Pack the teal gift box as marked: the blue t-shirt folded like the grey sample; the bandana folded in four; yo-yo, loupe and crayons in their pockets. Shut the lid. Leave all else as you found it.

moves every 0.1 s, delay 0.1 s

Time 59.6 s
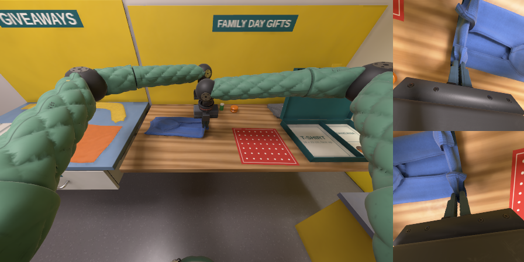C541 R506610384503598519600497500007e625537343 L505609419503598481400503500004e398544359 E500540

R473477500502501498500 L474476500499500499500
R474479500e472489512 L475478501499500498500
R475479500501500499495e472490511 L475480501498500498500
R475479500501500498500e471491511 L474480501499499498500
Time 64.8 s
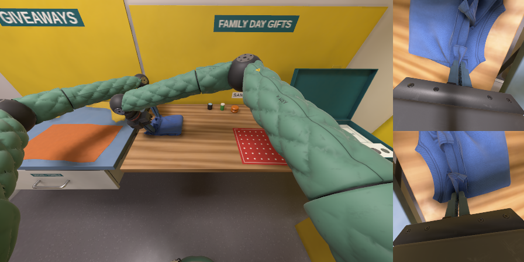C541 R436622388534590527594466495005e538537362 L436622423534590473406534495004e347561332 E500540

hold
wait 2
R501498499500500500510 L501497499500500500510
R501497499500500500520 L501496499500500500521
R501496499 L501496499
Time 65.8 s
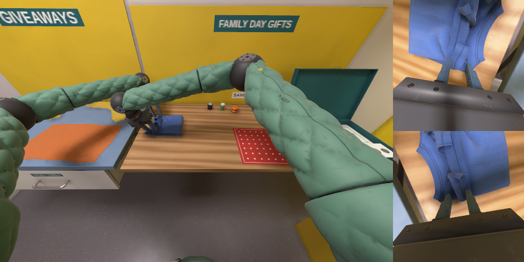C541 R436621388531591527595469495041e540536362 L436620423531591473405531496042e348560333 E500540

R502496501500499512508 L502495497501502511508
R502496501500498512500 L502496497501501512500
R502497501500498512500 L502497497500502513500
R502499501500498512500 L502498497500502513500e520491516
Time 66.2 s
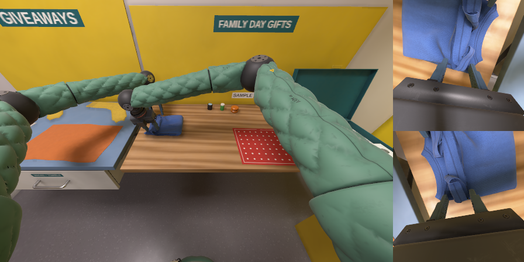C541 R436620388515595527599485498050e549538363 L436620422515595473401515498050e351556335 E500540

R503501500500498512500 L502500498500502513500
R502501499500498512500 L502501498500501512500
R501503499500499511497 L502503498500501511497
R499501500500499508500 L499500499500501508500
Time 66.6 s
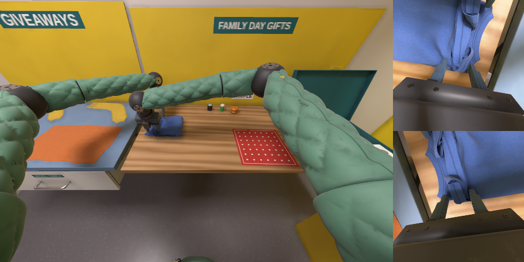C541 R436622389498596527600503500050e560543364 L436622421497596472400497500050e356553340 E500540

R497500499500499505493 L497499498500501505496
R493499499500500504500 L493499498501501503500
R490498499500500503497 L490499499501501503497
R488498499499500503500 L488499499e502500501
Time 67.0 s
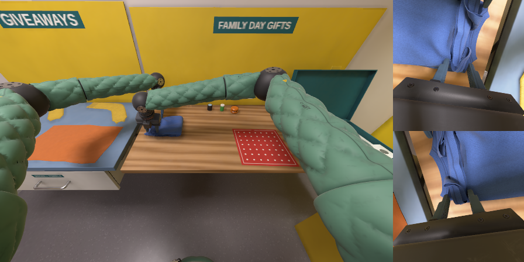C541 R434623389490596527599510501040e564547364 L434623421489596473401490502040e358551341 E500540

R488499499499499503497e489511501 L488498499500500502496
R487499499500499503500e487509501 L487498499501500503500
R486497499500500502496e487506500 L487497499501500503497
R488500498500500502500e488509501 L487500498500501502500
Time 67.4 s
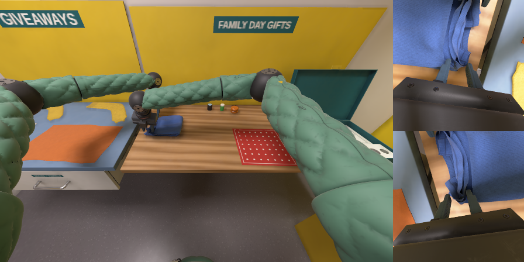C541 R428622389486596526599514502033e561548364 L428622421486596474401486502033e356548339 E500540

R490499499500500502497 L489499499500501502497
R493497500500500502500 L493496500
R496501498 L496500498500500502500
R498498499500500501500 L498498500
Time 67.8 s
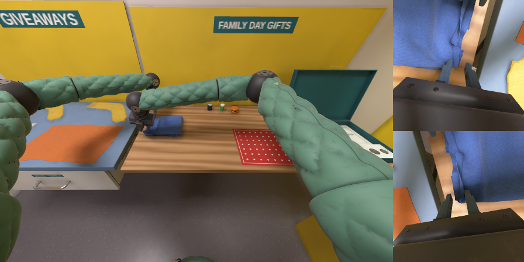C541 R424623389484595526599516502030e557549364 L424622421484595474401484503030e355548338 E500540

hold
hold
hold
R501493499 L502493498
R503487499500500500503 L503487498500500500503
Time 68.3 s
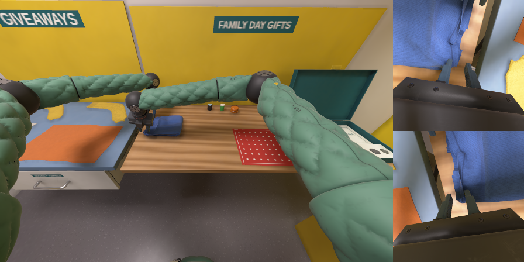C541 R424623389484595526599517501030e557550364 L424622421483595474402483503030e355548338 E500540

R505484498 L504483499
R507484498500500500506 L507484499501500500505
R512488499 L513488499
R519492500499500501500 L519492499501500501503
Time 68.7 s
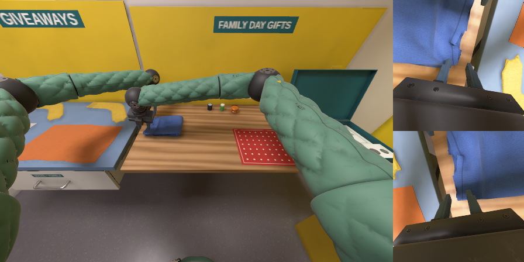C541 R425617389484595526599517502036e559547364 L425617421483595474401483503035e355546338 E500540

R529495500498499501500e524503499 L528495499501500501500
R537495499498499501505e532501497 L537495498502500500500e524501517
R542494499498500500500e537503496 L543495498502500500500e527502518
R545496498498500500500e541505495 L546494498502500501505e531501519
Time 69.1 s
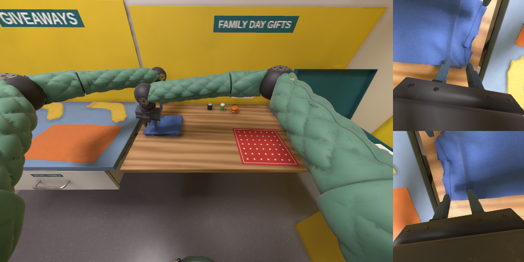C541 R436614389482596524598518502041e571545363 L436614421482595476402482502038e360544341 E500540

R545497499498500501500e541506493 L545497498502501501500e531503519
R543497499498500501505e539507492 L543497498502501500503e529504517
R536497499498500500500e532506493 L537498498502500500500e526504514
R529499499498499500500e524507494 L530498498502500500500
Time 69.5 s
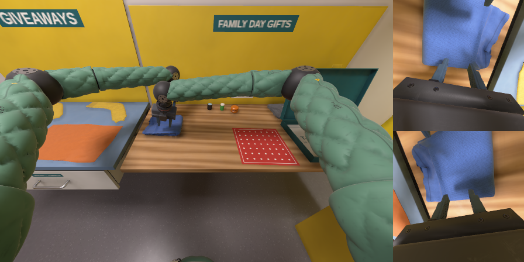C541 R454613389481596521598519501046e589545360 L454613421481596479402481503046e371543348 E500540

R523501499498499500500e519508495 L523501498502500500500
R519504499498500500500 L518504498
R516507499 L515508498501500500500
R513509499 L513509499
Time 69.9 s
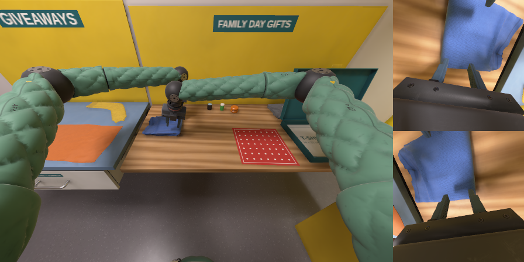C541 R465614389481596518598519502046e598546357 L465614420481596481402481502046e377543351 E500540

R510508500 L510507499501500500500
R507506500499500500500 L507505499
R503502499
L501500499
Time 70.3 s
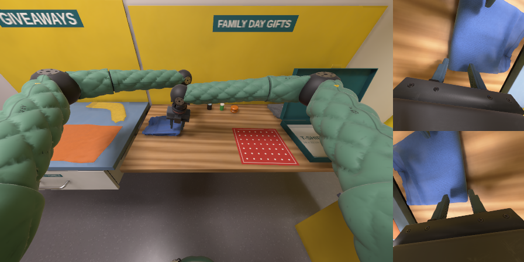C541 R469618389481597517598519501046e602549356 L469618420481597482402481502046e380545353 E500540

hold
hold
R501501499 L500500499
R501503499 L500502499
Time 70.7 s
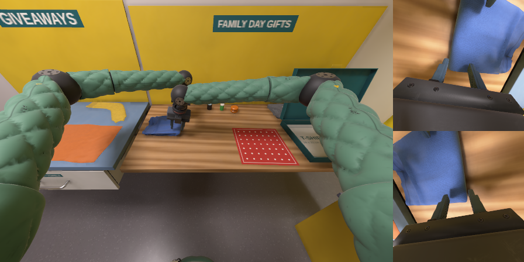C541 R469618389481597517598519501046e602549356 L469618420481597482402481502046e380546353 E500540

R500505499500500499500 L500505499
R500507499 L500507499
R500509499 L500509499500500499500
R500509499 L500509499
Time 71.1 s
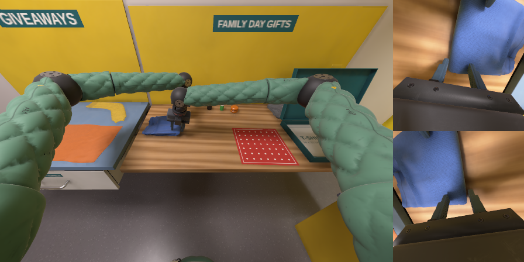C541 R469622389482597517598518501046e602551356 L469621420481597482402481502046e380547353 E500540

R499508499e494505502 L500509500
R500507499501500499500e495505502 L500508500e505507502
R500505499e495508502 L500506499
R500504498e498507503 L501502499500500499500
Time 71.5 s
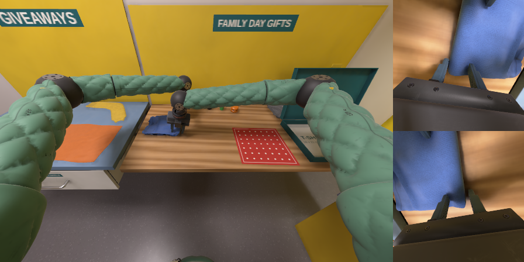C541 R469625389483597517599517501046e601552357 L469625420482597482402482502046e380550353 E500540

hold
L500500499
hold
hold
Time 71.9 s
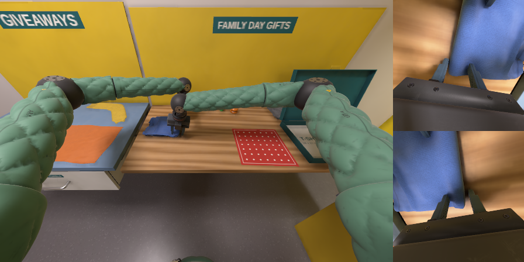C541 R469628389483597518599517501046e600554357 L469628420483597482401483502046e380550353 E500540

hold
R499499499500500501493 L499499499501500502493
R497499499500500503486 L497499499501500503486
R497499499500500505500 L497499499500500504500
R497499499500500505493 L496499499500501505490
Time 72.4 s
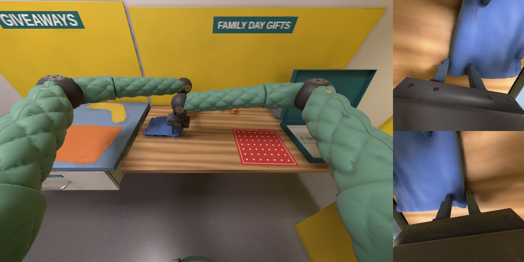C541 R468628389480596517598520501032e601554357 L468627420480596483402480502033e380550353 E500540

R496498499500499506500 L497498499500501507492
R496498499500499507492 L497498499500501507490
R497499500500499508500 L497499499500501508490
R497500500500499509492 L496500499500501509500
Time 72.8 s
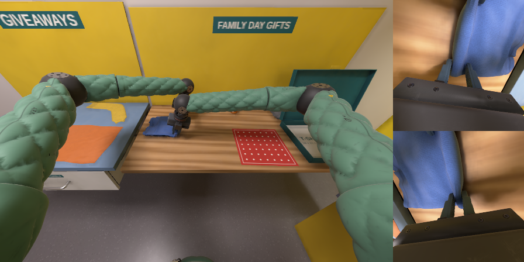C541 R466627389471594517596529502018e604558356 L466627420471594483404471503023e383548355 E500540

R496499499500499509500 L497498499500501509490
R497499499500500507494 L497499499500500507490
R498500499500500505494 L497500499500500505490
R499500498500500503500 L498499499500500503493
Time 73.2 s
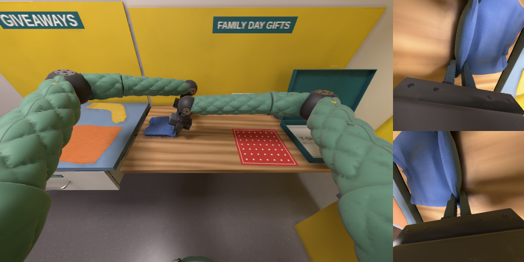C541 R465627389460590517592540503008e608563354 L465627420460590483408460504015e387547356 E500540

L499499499500500502492
R499500499 L500499499500500501495
L501501499500500500495
R499500499500499500500 L501501499500500499495
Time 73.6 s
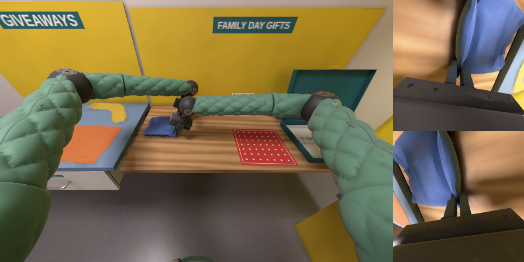C541 R465627389459589517591542503008e610565353 L464627420457589483410457504009e388546357 E500540

hold
hold
R499498498500500499500 L500498499
R498495498500500498500 L499495499500500497500e502500501
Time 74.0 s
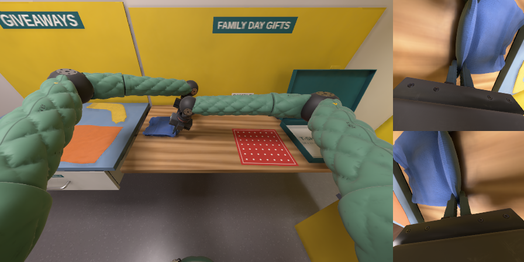C541 R465627389459589517591542503008e610565353 L464627420458589483410458504009e389546357 E500540

R497490498500500497500 L498491499500500496500e498499499
R496486498500501497500e489488505 L497486499501500496500
R496483499500501497500e488488505 L497483499501500496500
R496481499500500496500 L497481499500500496500
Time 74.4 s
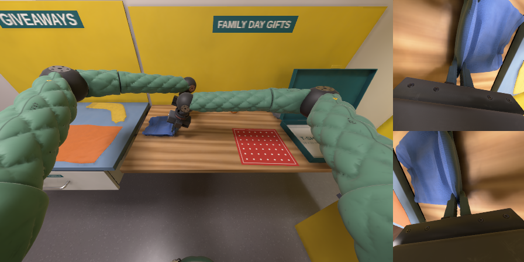C541 R463623389462591517593538503008e607560354 L463622420462591483408462504009e386543355 E500540

R496480499500500496500 L496480499500500496500
R495481498500500496500 L495481499500499496500
R494478499500500495500 L495477500500499495500
R494475499500501495500 L494474500500500495500
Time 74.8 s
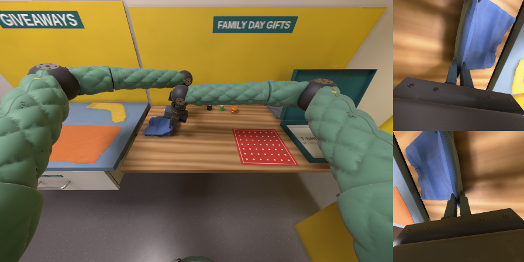C541 R461615389468593517595532503008e603554356 L461615420468593483405468503009e381541353 E500540

R493473498500501495500e483482505 L493473499500500495500e493494496
R493472498500500495500e483479504 L494472499500499495500
R494471499500500494500 L494471499500499495500
R494471499500500494500 L494471499500500495500
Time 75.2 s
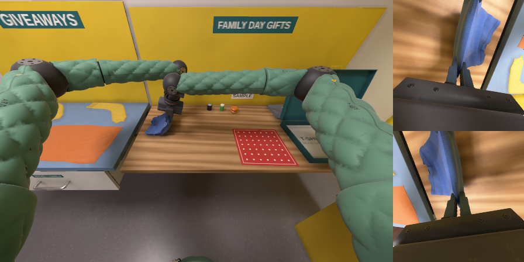C541 R459604389475595517597525502008e597544358 L459604420475595483403475502009e376537350 E500540

R495470499500501495500 L495470500500500495500
R496471498500501495500 L496471499500499495500e496494497
R497471499500500495500 L497471499500499495500e498493498
R498473498500500495500 L499472499500500495500
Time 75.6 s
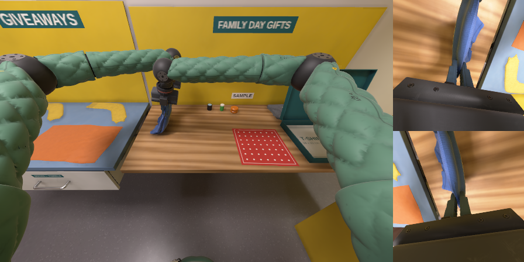C541 R456592389483597517599517501008e590535358 L456592420483597483402483502009e371534347 E500540

R500474498500500496500 L501475499500500496500
R501473499500501496500 L501474499500500496500
R502473498500501496500 L502473499500500496500
R502472497500500497500e491485498 L502471498500499496500e502494500
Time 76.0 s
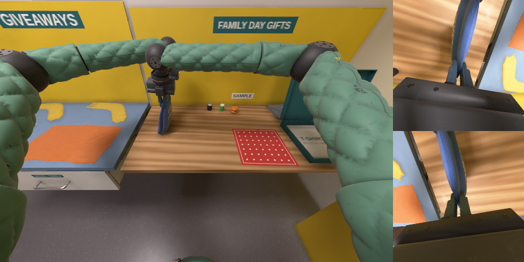C541 R456582388490598517599510500008e586528358 L456581421489598483401489502009e369531345 E500540

R502472497500500497500 L502471497500499496500e503493500
R502471497500500496500 L502471497500500496500e504494501
R502474497500500496500 L502475498500500497500
R502476498500501497500 L503476499500500497500
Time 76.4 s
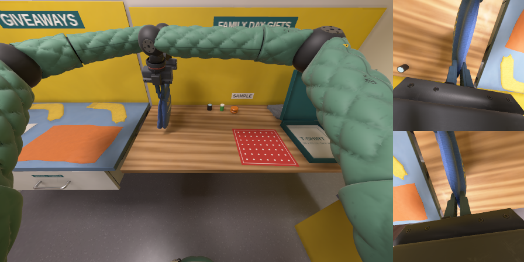C541 R456570388495598517600505500008e584519356 L456570420494598483400494501009e367527343 E500540

R503480498500501497500 L503479498500500497500
R503483498500500497500 L503482498500499497500
R502486498 L502486498
R501490498500500498500 L502491498500500498500
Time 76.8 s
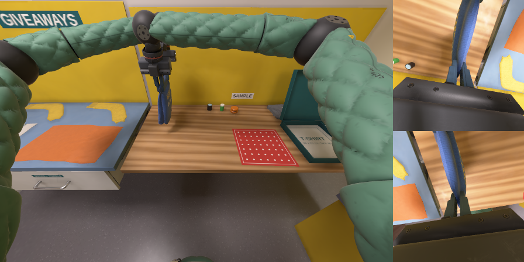C541 R457563388499599517600501500008e582514355 L457562420499598482400499500009e367525342 E500540

R501495498 L502496498
L501498499
hold
hold
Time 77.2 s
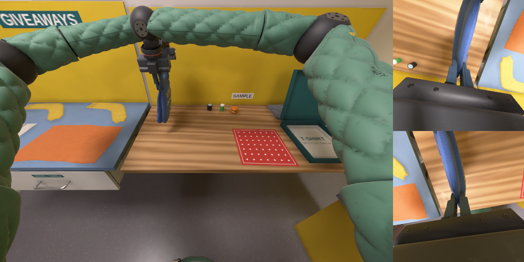C541 R457561387500599517600500500008e581513355 L457561420500598482400500500009e367524342 E500540

hold
hold
hold
L501498499
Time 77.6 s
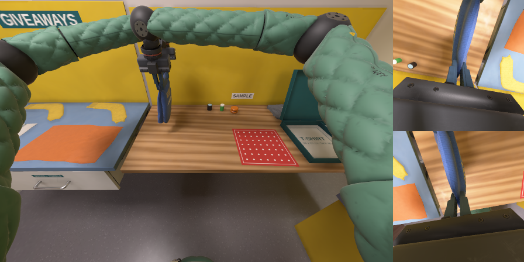C541 R457561387500599517600500500008e581513355 L457561419500598482400500500009e367524342 E500540

hold
hold
hold
R503498498500497500500 L502498498500497500500
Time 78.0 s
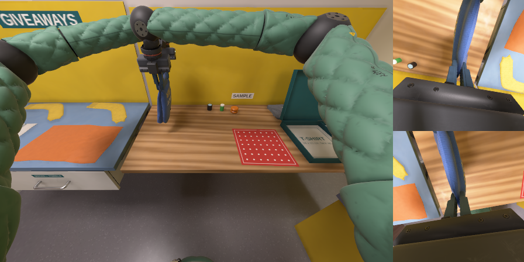C541 R457561387500599517600500500008e581513355 L457561419500598482400500500009e367524342 E500540

R505498498500494500500 L502498498500494500500e505500503
R508498498500492500500 L503498497500492500500
R511498497500491500500 L505497495501491500500
R515498497500490500500 L506497494501490500500
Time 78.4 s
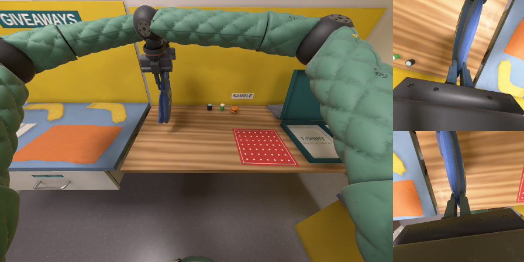C541 R459561387499599517600500509008e583514354 L458561419501598482400500491009e367523342 E500540

R517498496500490500500e516507499 L506497494500489500500
R519498496500489500500 L507497493500488499500
R521497496500488500500 L508497492500488499500
R523498496500487500500 L509497491500487500500
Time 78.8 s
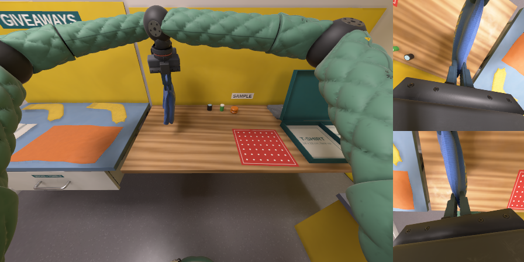C541 R466561386496599517597500524008e591515353 L460561416504598483403500475008e365523341 E500540

R524497496500487500500 L509497491500487500500
R525497496500487500500 L510497490500486500500
R525497496500486500500 L510497490500486500500e503499501
R526498496500486500500e524510494 L510497490500486500500e503498500
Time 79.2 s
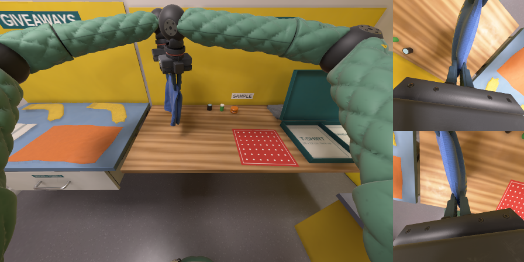C541 R476560385493598516590500543008e601519351 L464560413507598484410500457008e364523340 E500540

R526498496500486500500 L510497489500486500500e503500502
R525497496500487500500 L511498489500487500500e504500503
R524498497500487500500 L510498490500487500500e504500503
R523498498500487500500 L510498490499487500500e505499503
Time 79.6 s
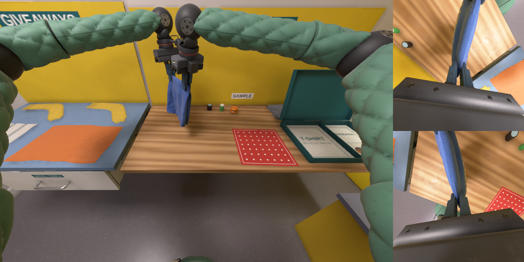C541 R486560383489598514580500560008e612521347 L468560409510599486420500440008e363520339 E500540

R522499498500488499500 L511498490500487500500
R521499498500488499500 L511498490500488500500
R521498499500487500500 L512498489500487500500
R522498499500487500500 L513499488500487500500
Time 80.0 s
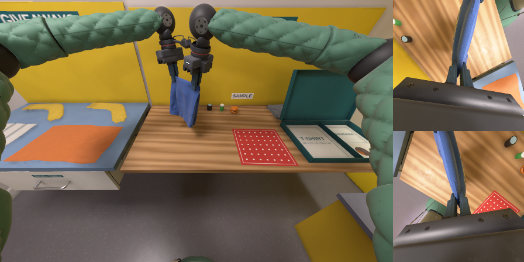C541 R495560383488598512567499574008e621525343 L472559405513598488432500426008e363518338 E500540

R523498500499487500500 L515499486500487500500
R523499500499487500500 L516498485500487500500
R524499500500486500500 L517498485500486500500e507495503
R524498499500486500500 L518498485500486500500e508494503
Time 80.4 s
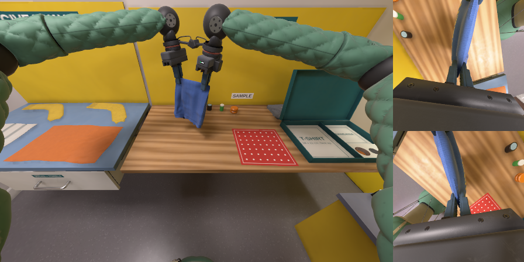C541 R505560384485599509552500586008e629529340 L478560400515599491448500415008e363517338 E500540

R524498499500487500500 L518498484500486500500e508495503
R524499500500487500500 L517499484500486500500e509496504
R523499500500486500500 L517498484500487499500e508497504
R520498500500487500500 L516498485500487499500e509496504
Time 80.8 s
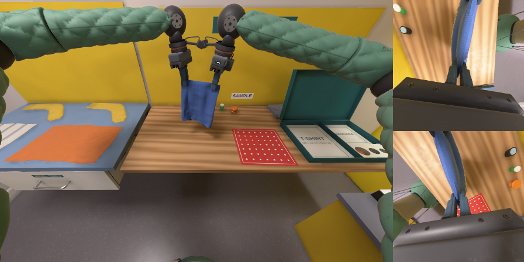C541 R515560384484598505534500594008e637533335 L485560393516599494467500406008e365513337 E500540

R518498500500488500500 L515498486500487500500
R517498500500489499500e509505494 L513498487500488500500
R516499500500489499500 L512499488500489500500
R512499499500489500500 L510499490500490500500
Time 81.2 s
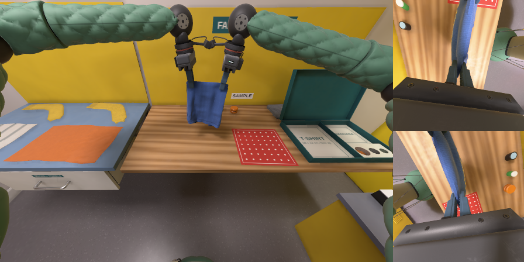C541 R523560384483599503517500599008e642535331 L492559388517598497484500401008e367509337 E500540

R510499499500490500500 L508498492500490500500
R507498500500492500500 L505498494500492499500
R504498500501493500500 L503499495500493499500
R501498499 L501499497500495500500
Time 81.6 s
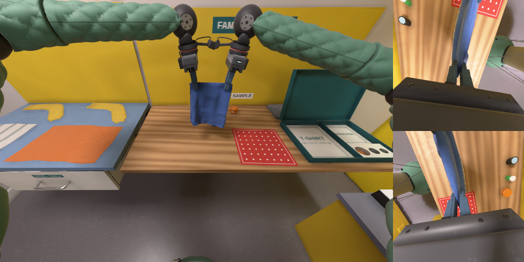C541 R527560385482598500503501600007e645537329 L495559385518598500497500400008e368507337 E500540

R500498499500498499500
hold
R499498499500500500500
hold
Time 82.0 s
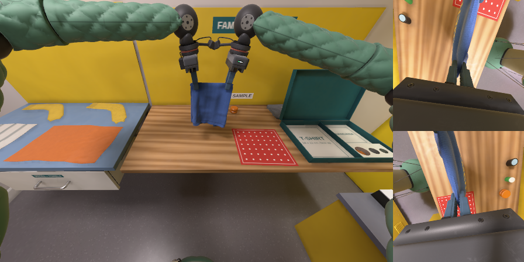C541 R528560385483599500500500600007e645537329 L496560385517598500500500400008e369506337 E500540

hold
R498498499 L498498499
R497498499 L497498499
hold
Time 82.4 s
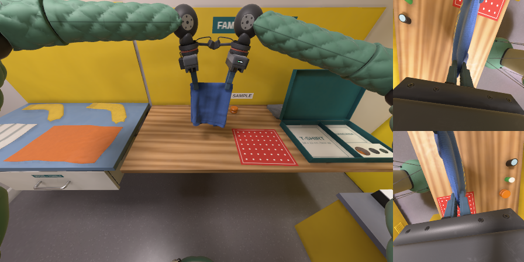C541 R527560385483598500501500600007e645537329 L496559385517598500500500400008e369506337 E500540

hold
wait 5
E494499
E474497
E442494
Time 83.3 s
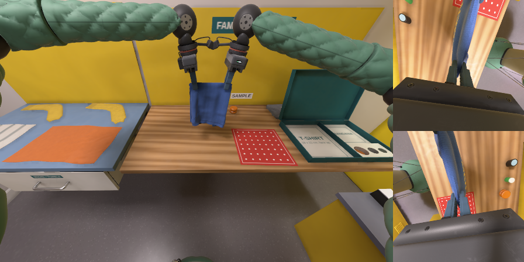C540 R525560385483598500499500600007e644537331 L493559385517598500501500400008e367506336 E499540

E408492
E380489
L499498498 E366488
E364488
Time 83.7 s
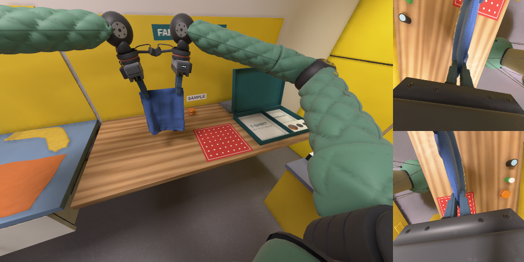C538 R463560385484598493462500592007e594538379 L434560373516598507539500408008e336507279 E477538

R500498498 E379489
E407492
E443495
hold
